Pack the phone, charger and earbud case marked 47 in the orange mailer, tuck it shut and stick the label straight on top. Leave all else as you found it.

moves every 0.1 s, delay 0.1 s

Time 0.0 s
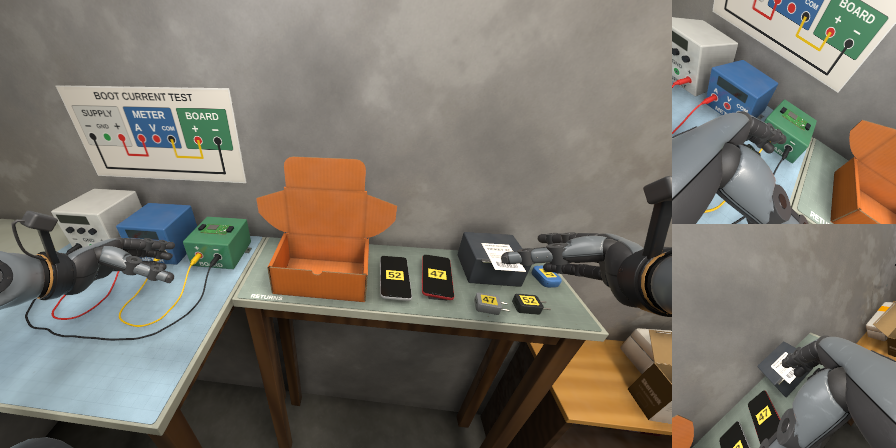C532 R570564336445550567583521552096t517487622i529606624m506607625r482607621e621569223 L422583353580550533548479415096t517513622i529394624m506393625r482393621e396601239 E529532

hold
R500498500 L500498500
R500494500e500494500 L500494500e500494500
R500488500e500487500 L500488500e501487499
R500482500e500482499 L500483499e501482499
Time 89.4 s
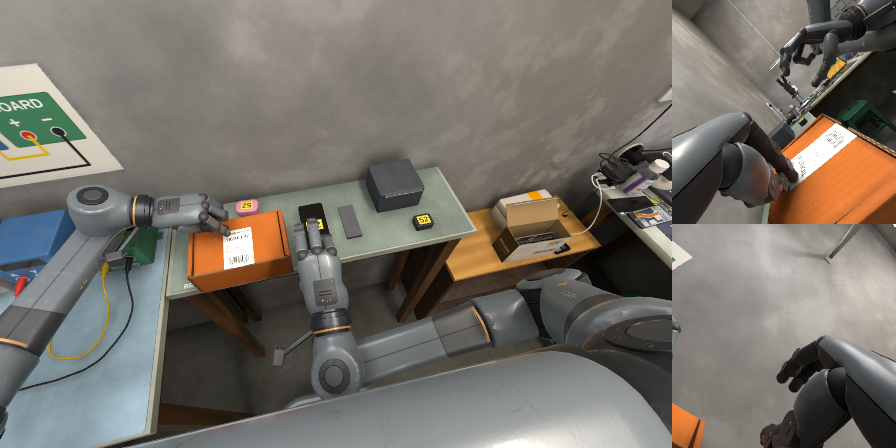C555 R485614322482542589494409542050t517513624i527580625m506580625r487540566e581605290 L436632340548586517415550486000t512452621i524452624m506456572r487460564e390598247 E488555

Lr500499498
hold
L501505499t505506502i500497501
L500505502m500501501r500501502
L499505506m500501502r500501503
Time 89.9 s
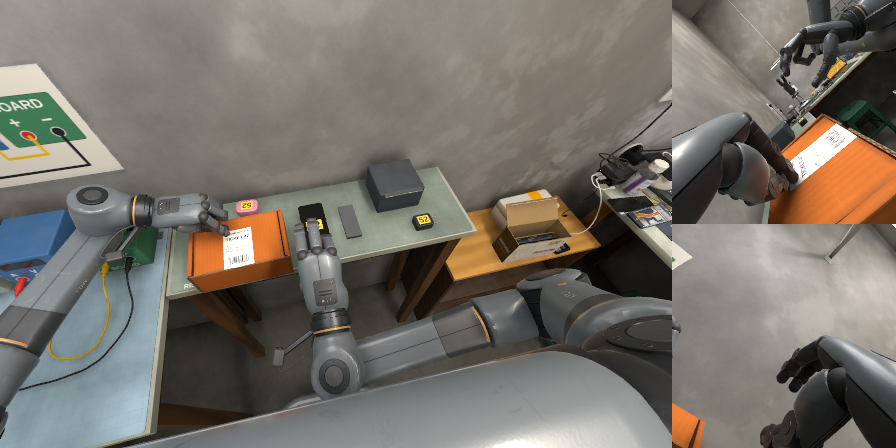C555 R485614322482542589494409542050t517513624i527580625m506580625r487540566e581605290 L436632340548586516414550486000t512453621i524451624m506456571r487459562e390598248 E488555

L498505511t505501501i500504498
L497505516t504500501i500506498
L496505518t504499501i499506498m500500499r500500499
L496505517t504504502i500502500
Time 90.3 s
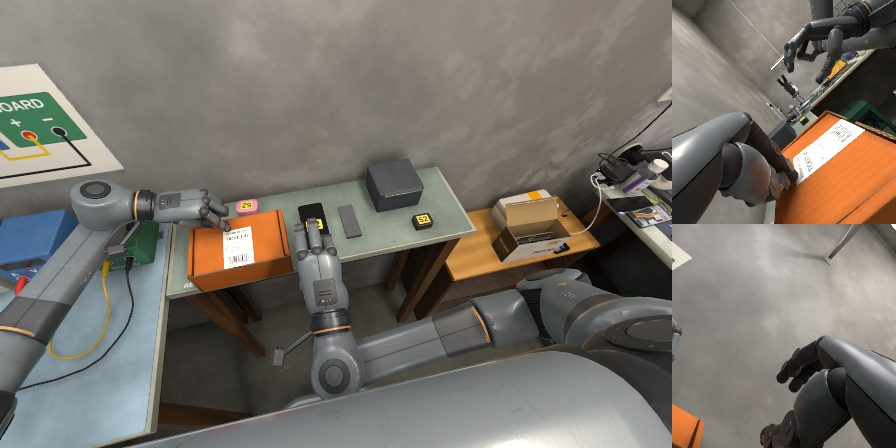C555 R485614322482542589494409542050t517513624i527580625m506580625r487540566e581605290 L435632345548586516415550486000t513451621i524451624m506457573r487460565e391597254 E488555

L497505511t504501500i499509496
L498506504m500500498r500500499
Lt504505502i500501500m500500499
Lm500500501r500500501
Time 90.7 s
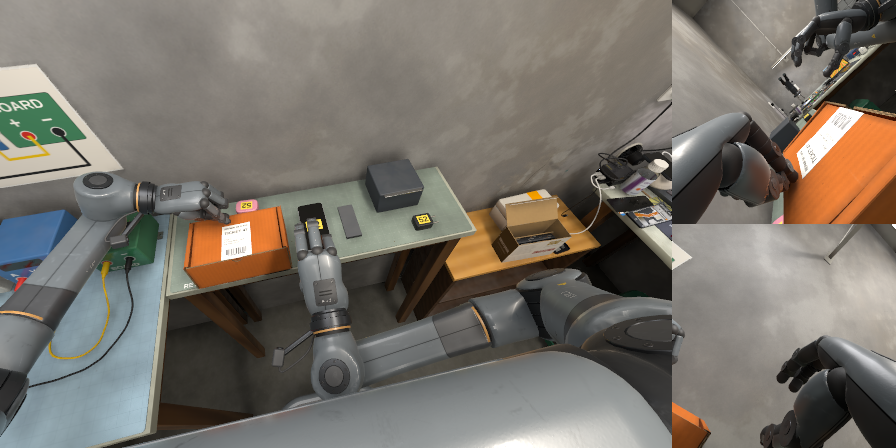C555 R485614322482542589494409542050t517513624i527580625m506580625r487540566e581605290 L434632348548586516415550486000t513452621i524452624m506456571r487460564e392596256 E488555

L498506500m500500502r500500502
L499506499t504499501i499506498m500500501r500500501
L499505498m500500499r500500499
L500505497t504501501i499505498m500500498r500499498
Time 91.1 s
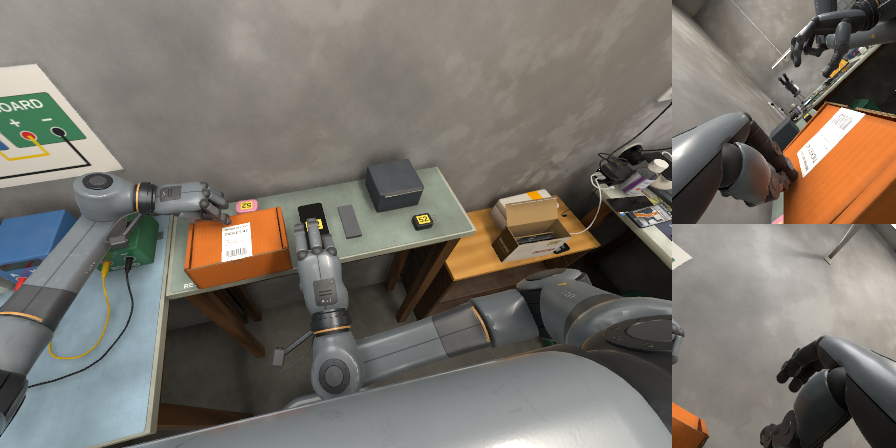C555 R485614322482542589494409542050t517513624i527580625m506580625r487540566e581605290 L434632348548586516415550486000t513451621i524450625m506456572r487460565e392596255 E488555

L500504497t505497499i499513494m500500497r500500498
L500502497t504501500i499510496r500499498
L499500498i499508497
L499497496t505500501i500503499
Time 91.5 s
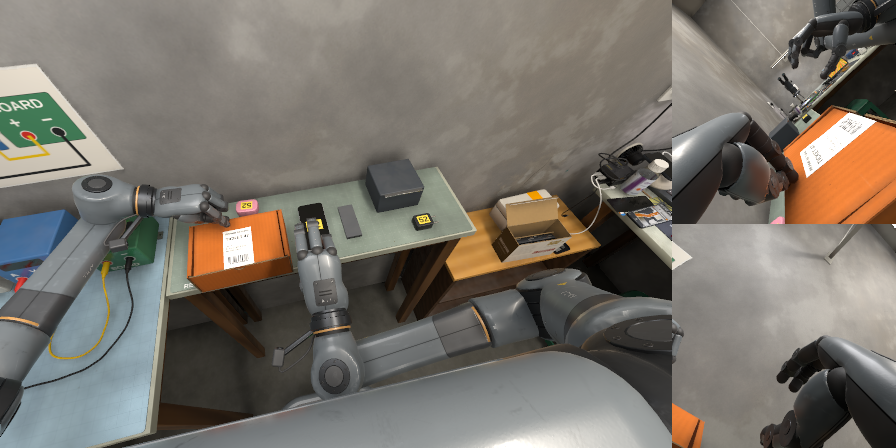C555 R485614322482542589494409542050t517513624i527580625m506580625r487540566e581605290 L435632346548586516414550486000t512452621i523453624m506456570r487459562e391597253 E488555

L500494494t504504502i500499500m500500501r500501501
Lt504504502i500497501m500500503r500501503
L500498498i500497501m500500504r500501503
Lr500500503
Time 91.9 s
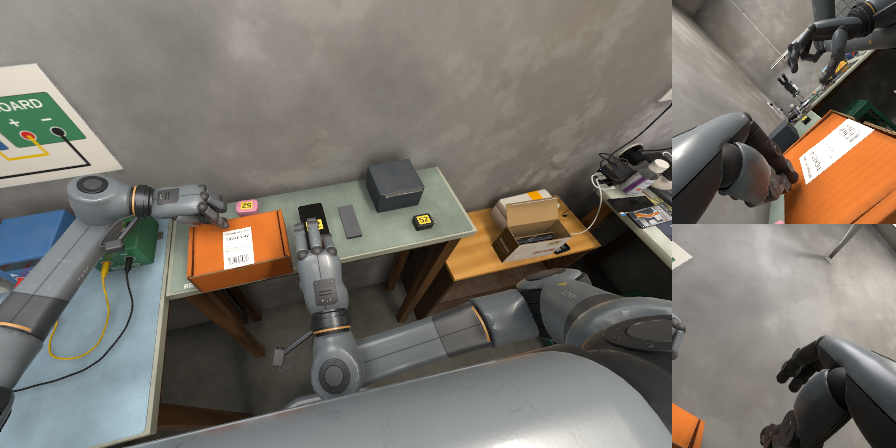C555 R485614322482542589494409542050t517513624i527580625m506580625r487540566e581605290 L435630344547587516414550486000t512455622i524452624m506456571r487460564e390596251 E488555

L501500501t504502501i500499500m500500502r500500502
Lt505500501i500501500
Lt504503501i500498500
Li500497501
